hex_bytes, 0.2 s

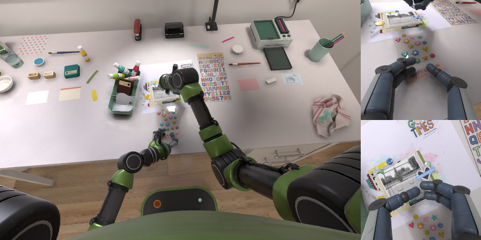R -38 742 529, 6 93 37, 97 3 -23, 2, tips 0 -10 129, 12 7 130, -12 12 131. L -57 770 312, 21 57 80, 97 1 -26, 20, tips 0 19 145, 12 -18 146, -12 -18 147. Camera 1533, 0 90 44, 100 0 0

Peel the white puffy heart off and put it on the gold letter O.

9E68758F88208EC779FFF800800800800800800800800800800800800800800800D24800800800800800800800800800
